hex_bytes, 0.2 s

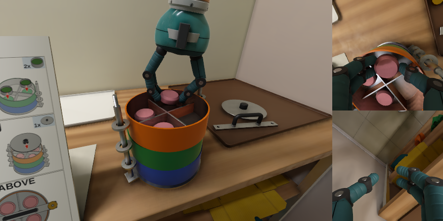R 442 117 97, 0 100 -1, -87 1 49, 30, tips 0 -24 145, 12 23 146, -12 23 147. L 10 115 267, -15 98 12, 98 16 -9, 35, tips 0 26 145, 12 -26 146, -12 -26 146. Base. Head 24 30. Camera 260, 0 50 87, 100 0 0

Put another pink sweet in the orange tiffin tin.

800800800800800800C378008008008008008008008008007FF806811800800800D638008188028007ED8088007ED809800800800800800
